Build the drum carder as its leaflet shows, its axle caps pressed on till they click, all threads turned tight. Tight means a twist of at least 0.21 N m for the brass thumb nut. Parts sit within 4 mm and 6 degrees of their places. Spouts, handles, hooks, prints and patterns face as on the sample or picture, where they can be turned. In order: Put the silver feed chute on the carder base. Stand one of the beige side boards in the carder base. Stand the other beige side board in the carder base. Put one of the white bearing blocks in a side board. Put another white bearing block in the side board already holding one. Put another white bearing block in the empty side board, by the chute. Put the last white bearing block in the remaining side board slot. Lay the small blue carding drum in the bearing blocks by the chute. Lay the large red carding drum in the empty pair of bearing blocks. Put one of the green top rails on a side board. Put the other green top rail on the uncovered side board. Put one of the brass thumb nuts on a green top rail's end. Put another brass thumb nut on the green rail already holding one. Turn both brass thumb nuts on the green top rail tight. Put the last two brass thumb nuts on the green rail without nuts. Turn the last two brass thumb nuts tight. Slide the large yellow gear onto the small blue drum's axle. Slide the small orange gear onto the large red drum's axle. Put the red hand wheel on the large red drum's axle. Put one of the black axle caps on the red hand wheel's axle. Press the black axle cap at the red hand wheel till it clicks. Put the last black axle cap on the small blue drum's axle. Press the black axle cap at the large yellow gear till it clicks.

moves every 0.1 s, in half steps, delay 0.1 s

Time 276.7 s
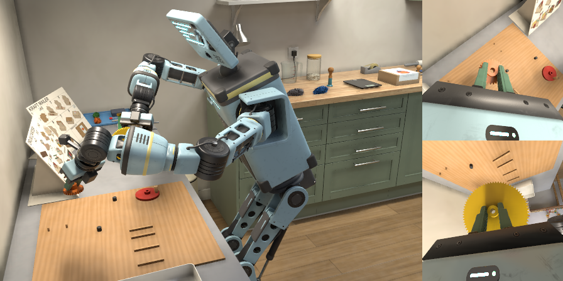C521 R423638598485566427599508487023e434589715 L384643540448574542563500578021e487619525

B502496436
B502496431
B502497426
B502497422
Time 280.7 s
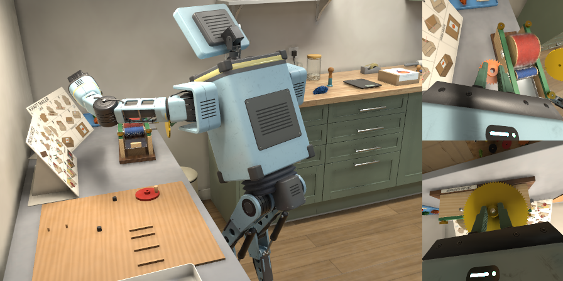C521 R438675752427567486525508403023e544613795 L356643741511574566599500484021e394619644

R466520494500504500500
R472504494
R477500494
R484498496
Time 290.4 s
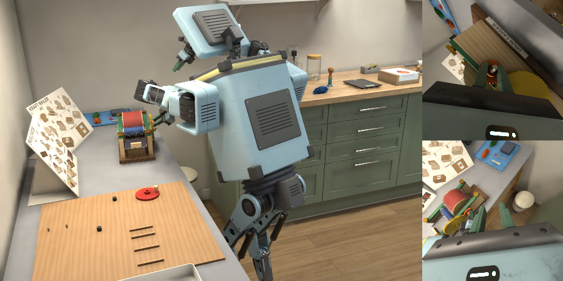C521 R445614806439574527541501591029e555591795 L415678775420556521518557420021e424615702

hold
hold
L500498500501500501515
hold
hold
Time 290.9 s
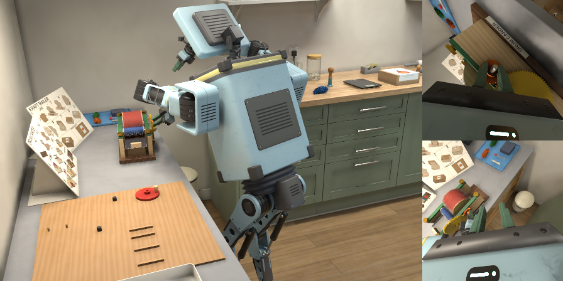C521 R446614806439574527541501591029e555591795 L415678775420555522518557420035e424615702

hold
L511502503
L531502506
L552498499
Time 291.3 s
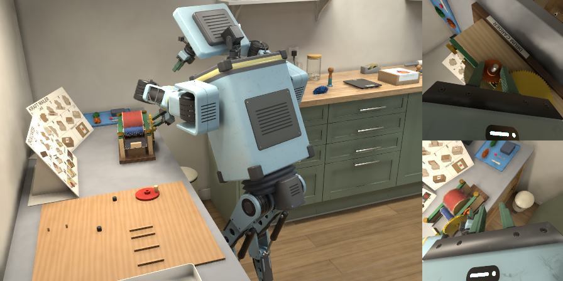C521 R445614806439574527541501591029e555591795 L418678775419555522517557420036e425616703

L568492483
L568486464497502491500
L555486448493506479500
L539490445490508470500
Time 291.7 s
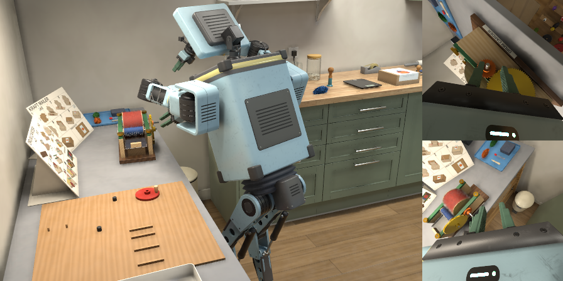C521 R446614806439574527541501591029e555591795 L430676770422559522519555419036e425614703

L529494452489510466500
L524496462488510465500
L521498468489510463500
L520498469490512465500
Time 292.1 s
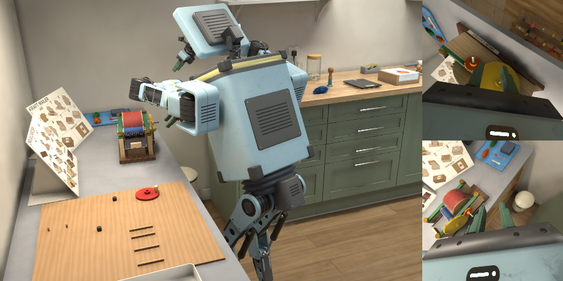C521 R446614806439574527541501591029e555591795 L437674760444580522526542413036e416612694

L519498470490512465500
L519498473490512465500
L519498473492512463500
L520496472492512463500
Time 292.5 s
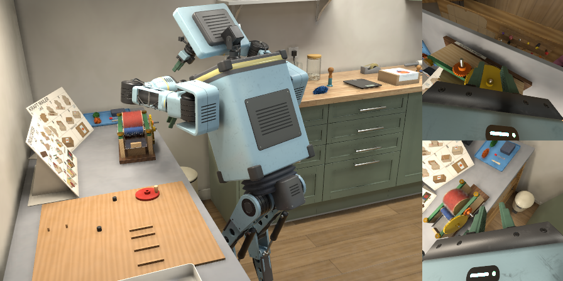C521 R446614806439574527541501591029e555591795 L441674754465592520527530409036e408613685

L519494470493512465500
L520494472493514465500
L520494472493514465500
L520494472493514465500
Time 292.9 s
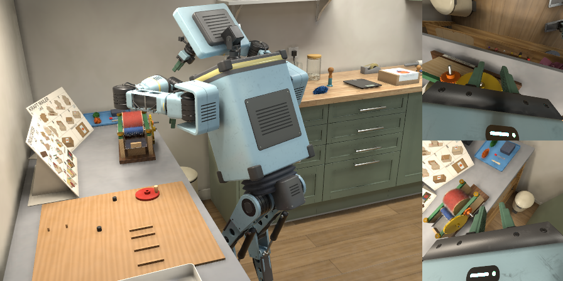C521 R446614806439574527541501591029e555591795 L445672748493598518524519405036e403616676

L520494472493512465500
L519494470495512463500
L520494469496514465500
L520492469496514465500
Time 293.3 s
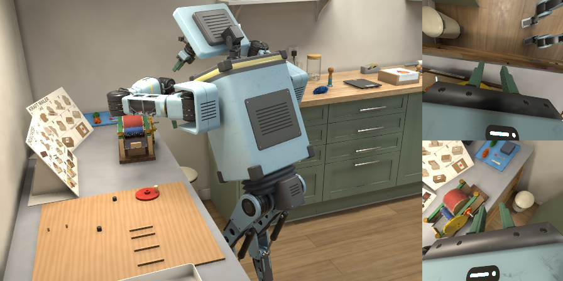C521 R446614806439574527541501591029e555591795 L450671741523596512518508402036e399620667

L521492470497512463500
L520494469497512463500
L519494468497512463500
L520496466497512463500
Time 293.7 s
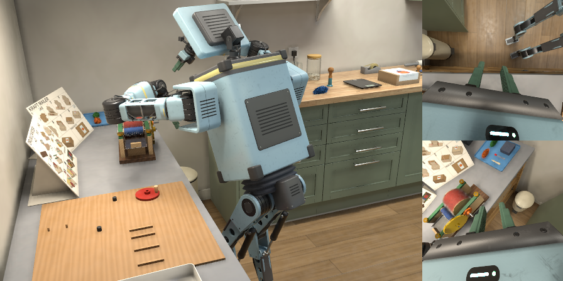C521 R446614806439574527541501591029e555591795 L454669735546588508511503401036e397626660

L521500462497512463500
L521512462497510472500e496526467
L517530463497506483500e497522469
L513532473500504492500e500518477
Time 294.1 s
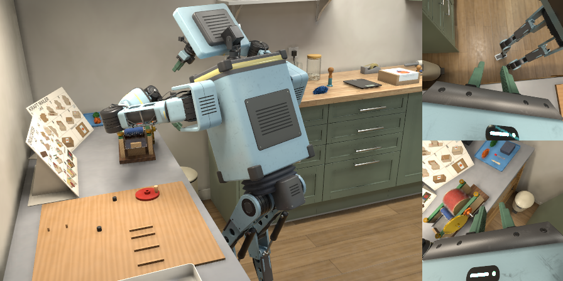C521 R446614806439574527541501591029e555591795 L458671727565576503504500400036e397632653

L506518486
L501506496500500500500
hold
hold
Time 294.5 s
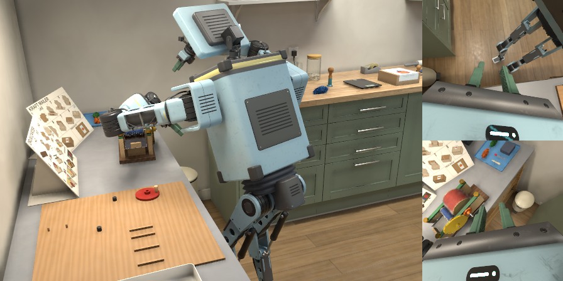C521 R446614806439574527541501591029e555591795 L459674725567574502503500400036e397633651

B500500503
B499501510
B498503520
B496504531
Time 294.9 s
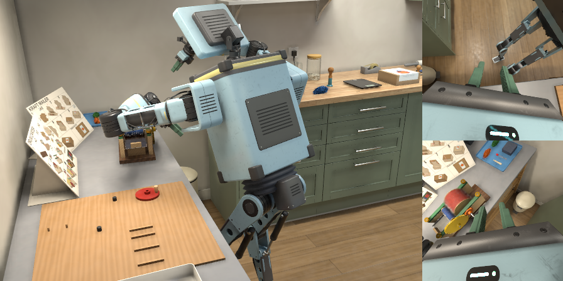C521 R440614802438574525538501593029e551591794 L457674721567574505507500400036e397633646

L499500499 B495505542
B494506552
B493507560
B492508566
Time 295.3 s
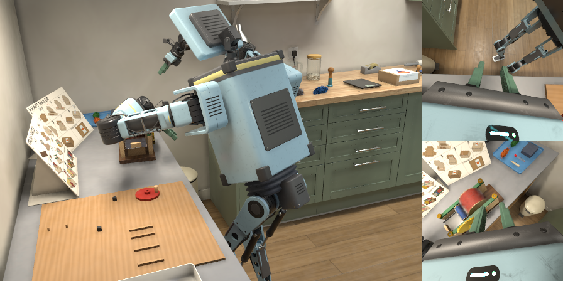C521 R419614781434574514522501597029e532591792 L449674704565574516523500403036e402633623

B491508572
B491509576
B490509579
B490509580
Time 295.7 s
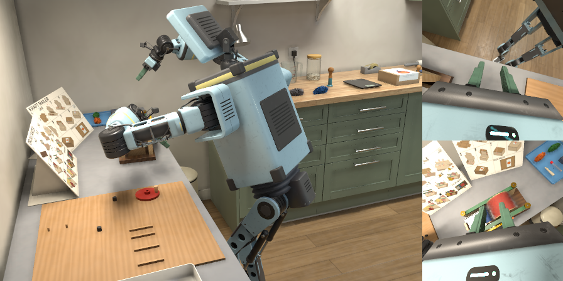C521 R399614750433574501502501600029e504591782 L443674681561574528542500409036e415633589

B490509580
B491509578
B491509574
B492508569
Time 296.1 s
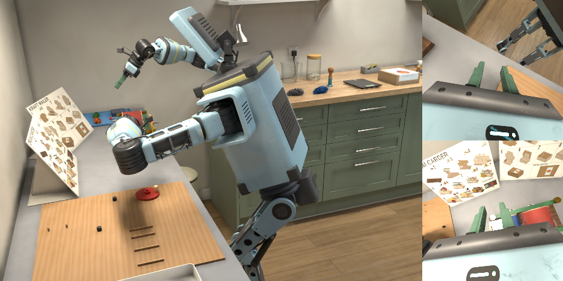C521 R382614706435574484477501597029e478591766 L443674651552574543564500423036e436633557

B493507563
B494506556
B494506547
B495505537
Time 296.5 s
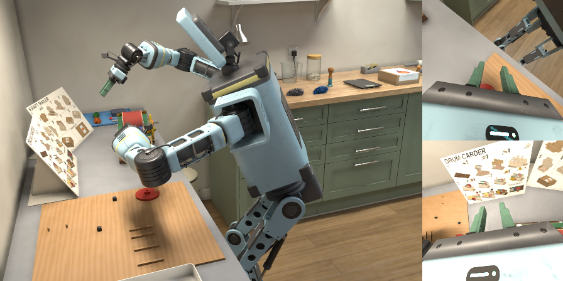C521 R377614678438574474462501592029e461591751 L446674632544574551575500434036e456633538

B497503527
B498501516
hold
hold
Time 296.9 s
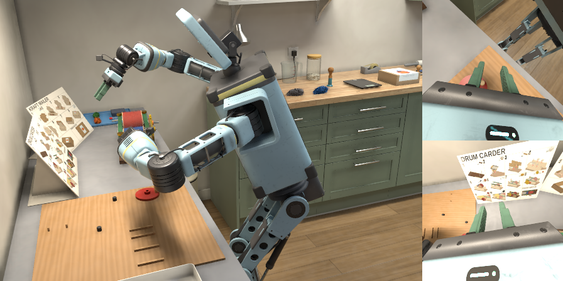C521 R377614670439574471458501591029e457591746 L448674628542574552578500437036e463633533

hold
hold
R507526487500498500500 L469508491
R517554475500496500500 L439518484
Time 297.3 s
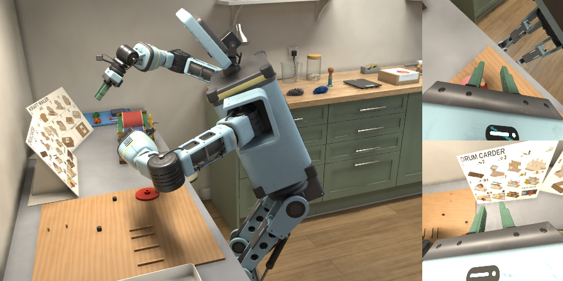C521 R378615670439574471457501590029e457592746 L445675628542574552578500437036e462634533

R521578465500494500500 L427534483
R526586458500492500500 L432548485500498500500
R530594456500492500500 L456550490
R530594456500492500500 L480542494
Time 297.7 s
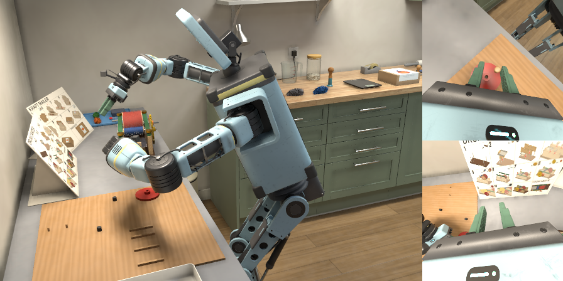C521 R384636660441574467452501588029e455600746 L432685624542574553578500438036e460637538

R530592456500492500500e489534489 L494526497
R530592456500492500500 L499512499
R529592455500492500500
R527588459500492500500
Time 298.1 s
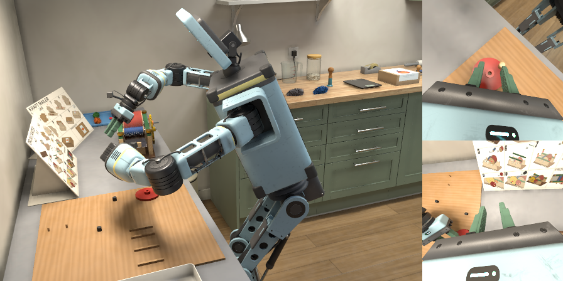C521 R390654652443574464448501585029e452608743 L431687624542574553578500438036e460639539

R523572466500494500500
R517554475500496500500
R509530486
hold
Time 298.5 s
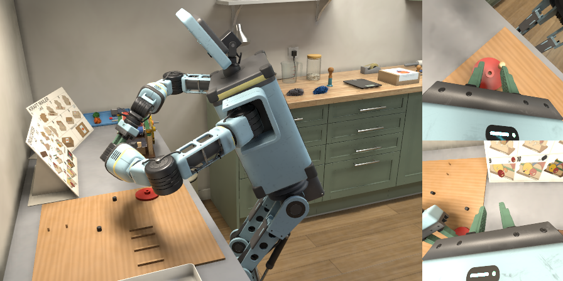C521 R394666646444574463445501583029e450616740 L431687624542574553578500438036e460639538

hold
hold
L500514500
L500528500500498500500
L501534501
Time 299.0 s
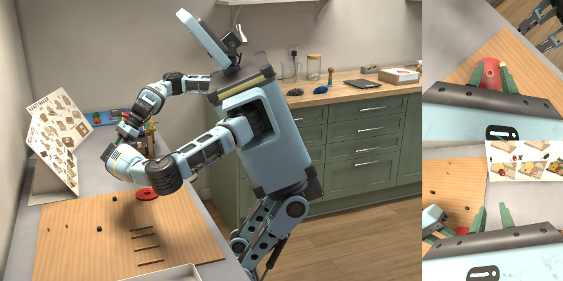C521 R394666646444574463445501583029e450616740 L431690624541574553579500438036e460640539

L500532500
L500532500
L499528501
L499518501
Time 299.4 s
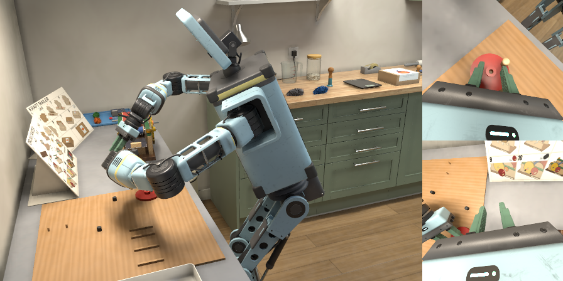C521 R394665646444574463445501584029e450616740 L431697624541574553579500439036e461643540

L500506500
hold
hold
L500500500500500500464
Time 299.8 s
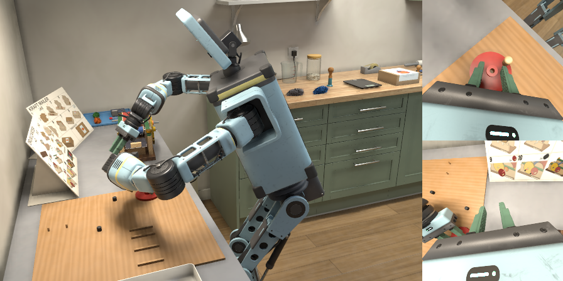C521 R394665646444574463445501584029e450616740 L431697624541574553579500439036e461643540

hold
hold
hold
L500498500
L500486500e497486497
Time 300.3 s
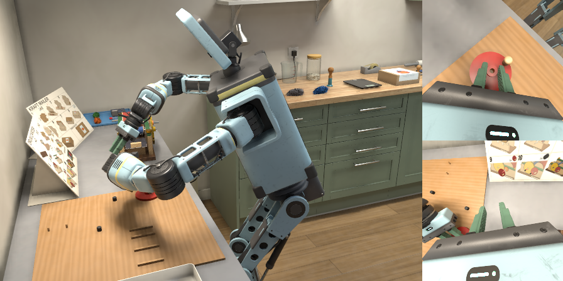C521 R394666646444574463445501584029e450616740 L431697624541574553579500439023e461643540

R501502496 L501470499
R503514472500494500500 L509456494500496500500
R507530442500490500500e486512457 L520450486500490500500
R510538417500486500500e482518436 L544462465500484500500
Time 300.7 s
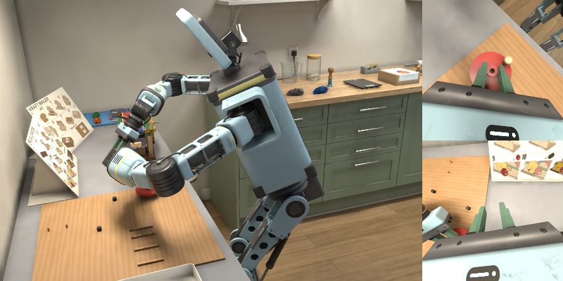C521 R394669640446574460442501581029e449617735 L433689623539575554581500441023e462639536

R512544404500484500500e484526426 L570480448500480500500
R513552400500482500500e488532419 L584494440501478499500
R513556405500482500500 L581504443501480499500
R510562422500484500500 L565506452501484499500
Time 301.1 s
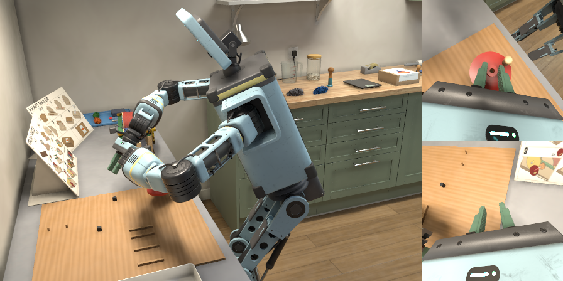C521 R398681617452574453431501572029e446623718 L451687610529574560590500456023e479635518

R509568441500486500500 L550508465501488499500
R506558463499490501500 L527504482
R503544483499494501500
R499526496
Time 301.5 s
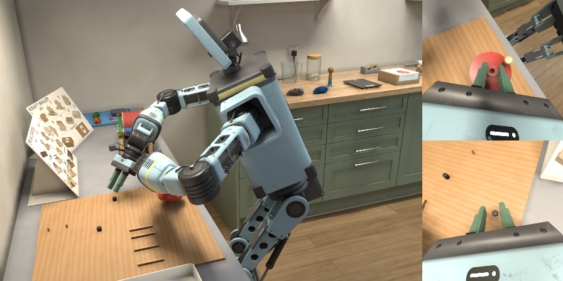C521 R399691611455574450427501568029e447632710 L456688606527574562591500460023e488633513

R500512500
R500502500
hold
hold
R500500500
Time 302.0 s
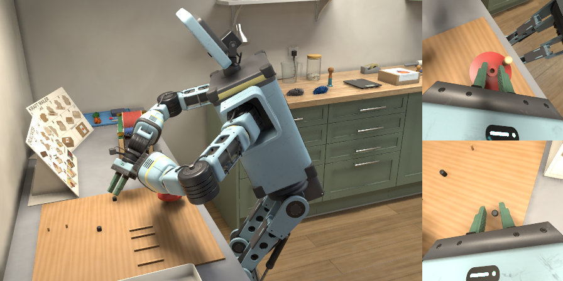C521 R399693611455574450426501568029e447633709 L456688607527574562591500459023e488633513

R500502500
R500512500
R500524500
R500528500e501510496
R501526501
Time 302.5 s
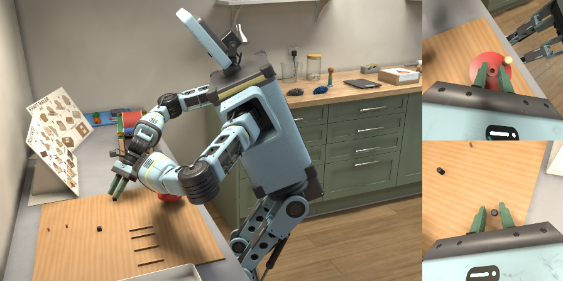C521 R399697611455574450426501568029e448635709 L456688607527574562591500459023e487633513

R500516500
R500506500
hold
hold
R500500500500500500471
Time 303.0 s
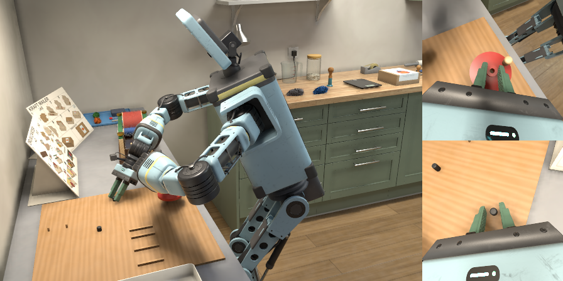C521 R399699611455574450426501568029e448636708 L456688607527574562591500459023e487633513

hold
hold
hold
R500492500
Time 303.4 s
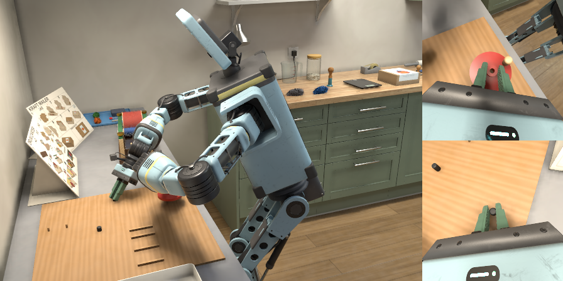C521 R399699611455574450426501568015e448636708 L456688607527574562591500459023e487633513

R500478500
R501464504501496501500 L487492501493498504500
R506456511504492504500 L467480507482494510500
R510452527507484510500 L450470512472492514500
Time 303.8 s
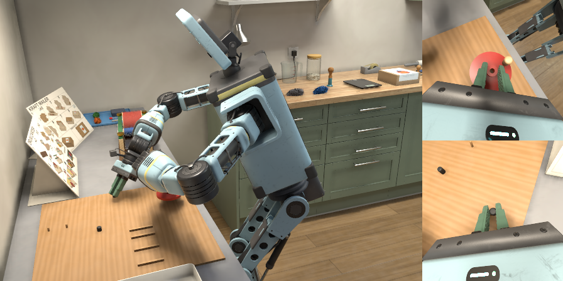C521 R399692611455574450425499566015e447631711 L453686607524578558592501461023e485632514

R518456550510478516500 L445468512469492517500
R525464568513474518500e500454576 L442466512467492518500e442474535
R531474577514472520500e507456583 L442464512467490518500e440470539
R532482578514470520500e514464585 L442464512469490520500e442470543
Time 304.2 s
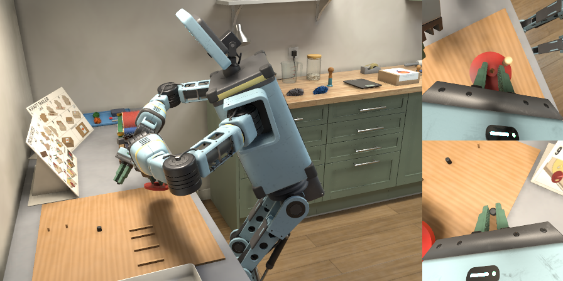C521 R404684625455572448415483550015e447623726 L441679610510592538594504466023e473627522

R532488581514472520500e519470585 L445464512469490520500
R532488581514472520500e524470584 L445462512469490520500
R533488582513472521500e529470581 L443462511469490520500
R533490582513474521500e535474581 L443462511469492520500
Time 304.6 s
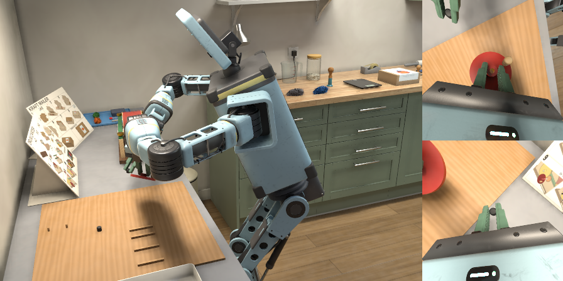C521 R411682642455570445411465529015e452616744 L428672612495599516595510472023e461621532

R532490581513474521500e539472577 L442460512469492520500
R532492581514474520500e542470571 L443462511469490520500
R531488582514474520500 L443460511469490520500
R529490575513476518500e553488571 L443458511470490521500
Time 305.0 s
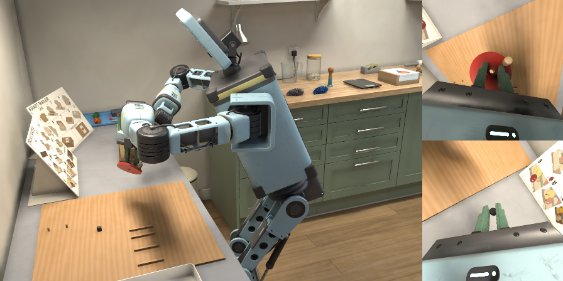C521 R418679662454568442415448506015e461610760 L414662615478597489595518475023e451613546

R525492562511480517500e551502563 L443456511470490521500
R517496543518472524500e536504543 L445458512470490521500e477454568
R506498520532452541500e518500519 L445458512470492521500e483434571
R501500504544438553500e504496504 L443454511470492524500e490426575
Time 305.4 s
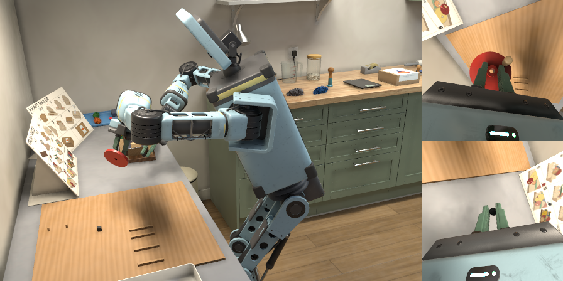C521 R421678670454567441433430473015e469611770 L402653617465588467593528476023e446602561

R500502500546434555500e499498499 L443456511470492524500e494438576
R499500499548434557500e497496497 L445456512472492522500e497444579
R497500500546434558500e500502500 L446454514472492522500e502452582
R500498500546434558500e501504501 L449454514472492522500e507458583
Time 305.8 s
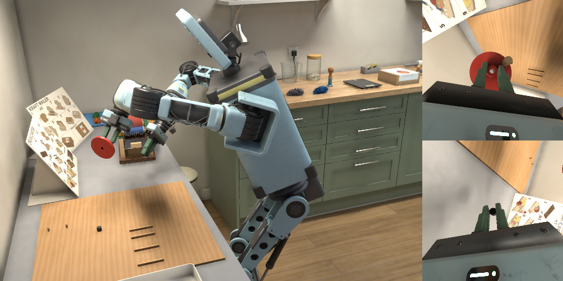C521 R421678670454567441482428433015e469610769 L391645619456574449590537475023e446590578

R501500501548434557500e501502501 L453460512474494520500e505474576
R500498500548432557500e500498500 L465468510482496515500e504488552
R499500499548432557500e499496499 L484484504e501496524
R500502497548434557500e497500497
